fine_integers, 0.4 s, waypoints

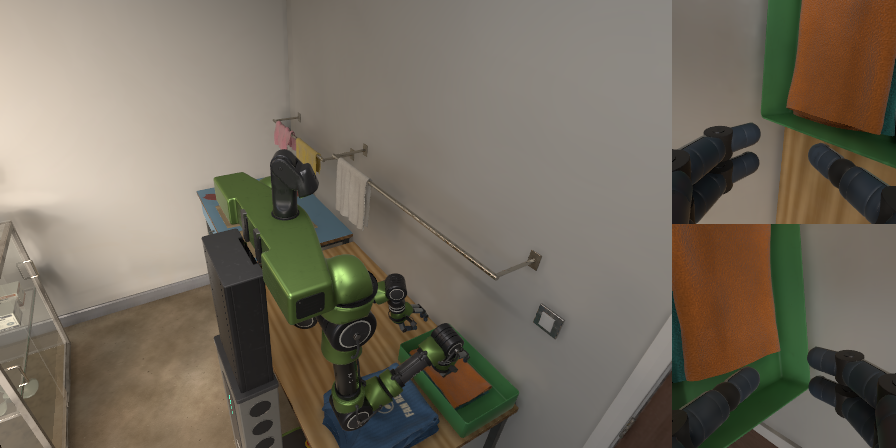R 549 -222 222, 73 11 -67, 68 0 73, 34, tips 0 -26 146, 12 25 147, -12 25 147. L 548 -9 223, 73 -11 -67, -68 0 -73, 34, tips 0 26 145, 12 -25 147, -12 -25 147. Base. Camera -270 -794 1349, 41 73 -54, 88 -48 3
54868,-22164,22186,17213,18052,8696,3404,0,-2623,14590,1151,2502,14692,-1152,2480,14690,54800,-937,22259,-17213,18041,-8653,3406,0,2616,14537,1152,-2517,14701,-1151,-2484,14700,0,0,0

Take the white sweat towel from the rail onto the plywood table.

54829,-22213,22151,17210,18052,8697,3416,0,-2631,14586,1152,2515,14686,-1152,2493,14684,54784,-976,22218,-17213,18040,-8654,3426,0,2640,14532,1152,-2530,14695,-1151,-2496,14694,-327,1337,-1
